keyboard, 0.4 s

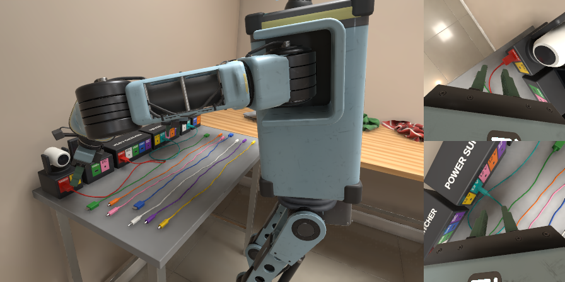R -161 427 1072, -14 91 39, 96 1 30, 32. L -398 429 674, -41 91 -10, -24 0 97, 32. Base. Camera 1320, 1 39 92, 100 -4 0

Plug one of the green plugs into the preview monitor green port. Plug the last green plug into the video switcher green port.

R> d57 f2 w76 e16 L> d15 r2 s5 q16
